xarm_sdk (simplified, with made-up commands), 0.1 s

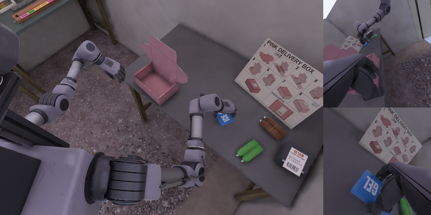R 470 -576 875, -6 -7 -100, 50 -87 3, 69, tips 14 2 124, 24 87 125, 5 87 125, -14 87 121, -35 81 110. L 603 24 954, 4 -6 -100, 29 95 -5, 31, tips 15 -23 124, 23 -70 125, 5 -70 125, -13 -70 122, -33 -71 109. Base. Camera -6 -350 1810, 46 10 -88, 10 -99 -6
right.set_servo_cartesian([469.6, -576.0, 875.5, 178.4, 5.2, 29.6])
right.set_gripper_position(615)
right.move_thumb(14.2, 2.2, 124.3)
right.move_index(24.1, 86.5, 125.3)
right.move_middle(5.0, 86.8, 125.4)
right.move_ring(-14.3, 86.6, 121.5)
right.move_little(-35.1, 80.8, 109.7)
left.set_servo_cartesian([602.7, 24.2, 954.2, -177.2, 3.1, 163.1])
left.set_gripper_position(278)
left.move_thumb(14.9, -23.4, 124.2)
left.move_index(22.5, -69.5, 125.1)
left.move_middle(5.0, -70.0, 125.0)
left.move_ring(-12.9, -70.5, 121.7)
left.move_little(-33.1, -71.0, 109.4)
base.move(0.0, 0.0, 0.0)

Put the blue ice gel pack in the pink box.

right.set_servo_cartesian([464.6, -532.1, 889.5, 178.4, 5.2, 39.1])
right.set_gripper_position(483)
right.move_thumb(15.5, 22.1, 123.8)
right.move_index(23.1, 77.2, 125.1)
right.move_middle(5.0, 80.6, 125.0)
right.move_ring(-14.2, 83.9, 121.3)
right.move_little(-35.3, 80.7, 109.7)
left.set_servo_cartesian([603.1, 24.0, 953.9, -177.2, 3.2, 163.1])
left.set_gripper_position(283)
left.move_thumb(14.8, -23.2, 124.2)
left.move_index(22.6, -69.5, 125.2)
left.move_middle(5.0, -70.5, 125.6)
left.move_ring(-13.3, -70.7, 121.8)
left.move_little(-33.1, -70.8, 109.4)
